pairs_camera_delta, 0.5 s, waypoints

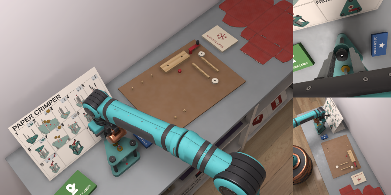R -160 150 1453, 7 57 82, 73 -59 35, 34. Camera 1403, -7 -57 -82

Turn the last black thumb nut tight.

position x=+0 y=+0 z=+0 rotation rx=+3.8 ry=+31.5 rz=+45.1 grip=-13
